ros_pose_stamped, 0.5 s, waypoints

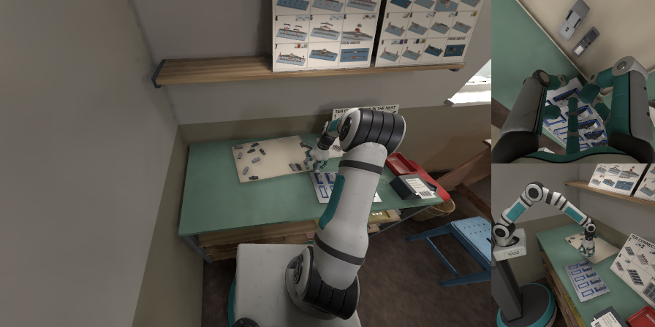R 610 -187 68, -7 6 -100, 13 -99 -7, 33, tips 0 -25 147, 25 -8 108, 14 20 147, -14 19 147, -25 -9 108. Base. Camera 20 186 794, 64 1 -77, 1 -100 0
pose: {position: {x: 0.6100, y: -0.1867, z: 0.0676}, orientation: {x: -0.997, y: -0.069, z: 0.030, w: 0.032}}
gripper: {position: 0.0325}
thumb: {thumb_x: 0.0000, thumb_y: -0.0245, thumb_z: 0.1468}
index: {index_x: 0.0253, index_y: -0.0081, index_z: 0.1082}
middle: {middle_x: 0.0141, middle_y: 0.0196, middle_z: 0.1469}
ring: {ring_x: -0.0143, ring_y: 0.0194, ring_z: 0.1471}
little: {little_x: -0.0254, little_y: -0.0087, little_z: 0.1083}
base: {forward: 0.0000, left: 0.0000, turn_left: 0.000}

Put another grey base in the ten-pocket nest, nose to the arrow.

pose: {position: {x: 0.6597, y: -0.1356, z: 0.0583}, orientation: {x: -0.981, y: -0.165, z: 0.020, w: 0.102}}
thumb: {thumb_x: 0.0000, thumb_y: -0.0252, thumb_z: 0.1468}
index: {index_x: 0.0254, index_y: -0.0081, index_z: 0.1081}
middle: {middle_x: 0.0142, middle_y: 0.0197, middle_z: 0.1468}
ring: {ring_x: -0.0140, ring_y: 0.0190, ring_z: 0.1472}
little: {little_x: -0.0256, little_y: -0.0085, little_z: 0.1090}
base: {forward: 0.0000, left: -0.0002, turn_left: 0.000}
